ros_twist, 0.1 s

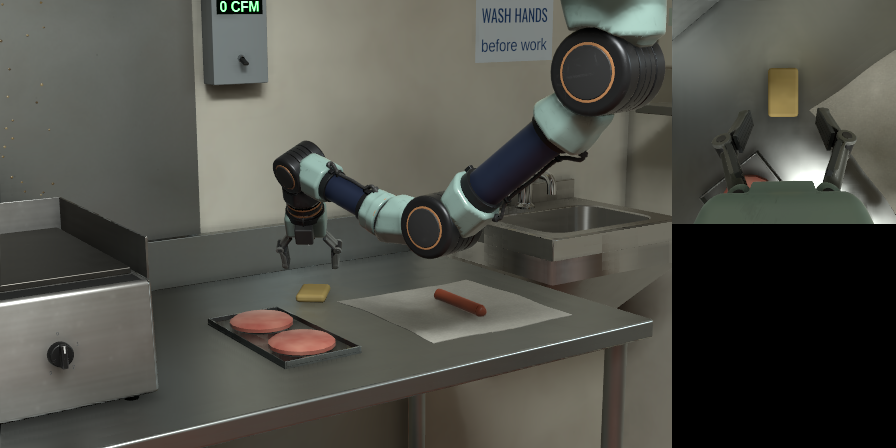R 646 52 79, 41 -34 -84, -64 -77 0, 80. Base. Camera -914 1055 521, 81 -55 -20, -56 -83 -1

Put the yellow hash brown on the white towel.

twist: {linear: {x: 0.027, y: -0.015, z: -0.017}, angular: {x: 0.00, y: 0.00, z: 0.00}}
gripper: {position: 0.080}
cmd_vel: {linear: {x: 0.000, y: 0.000}, angular: {z: 0.00}}
